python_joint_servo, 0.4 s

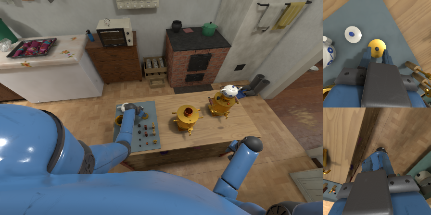R joints 26 -5 112 0 -103 6, 385 -364 170, 7 -3 -100, -52 -85 -1, 32. L joints 17 13 69 18 -63 -46, 574 306 65, 39 -16 -91, -39 -92 0, 34. Torso joints 830. Base. Head 14 56. Camera 99 18 945, 55 14 -83, 25 -97 0
right.servo_j([0.452, -0.080, 1.963, 0.003, -1.803, 0.097])
right.gripper.move(0.032)
left.servo_j([0.302, 0.228, 1.199, 0.309, -1.106, -0.796])
left.gripper.move(0.034)
torso.move(0.830)
base.move(0.000, 0.000, 0.000)
head.move(0.251, 0.971)

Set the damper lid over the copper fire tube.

right.servo_j([0.454, -0.081, 1.965, 0.003, -1.803, 0.096])
left.servo_j([0.285, 0.284, 1.037, 0.322, -1.001, -0.816])
left.gripper.move(0.000)
